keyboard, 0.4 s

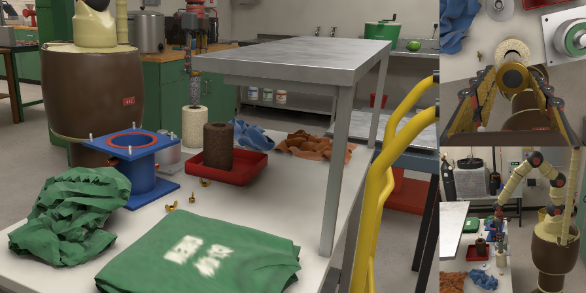R -82 196 1407, -1 100 0, -58 0 -81, 51. Camera 483, 1 33 94, 100 -3 0

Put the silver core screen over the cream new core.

> d1 f19 s1 x9
